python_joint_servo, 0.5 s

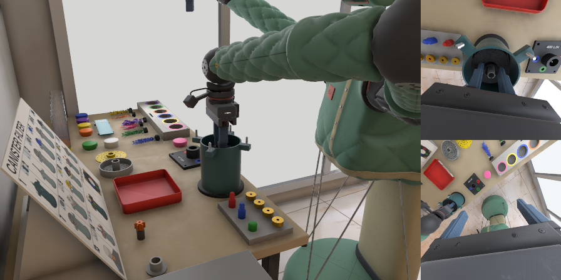R joints 127 40 -88 107 -55 105 -104, 609 -122 458, 0 0 -100, -9 -100 0, 110. L joints 124 53 -118 133 105 -77 83, 557 202 123, 0 0 -100, 18 -98 0, 31. Torso joints 465. Base. Camera 674 1056 481, -10 -92 -37, -99 11 -1
right.servo_j([2.218, 0.707, -1.542, 1.860, -0.962, 1.833, -1.811])
right.gripper.move(0.110)
left.servo_j([2.172, 0.931, -2.065, 2.315, 1.829, -1.344, 1.445])
left.gripper.move(0.031)
torso.move(0.465)
base.move(0.000, 0.000, 0.000)

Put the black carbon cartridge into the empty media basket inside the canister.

left.servo_j([2.164, 0.929, -2.066, 2.316, 1.821, -1.339, 1.449])
left.gripper.move(0.026)
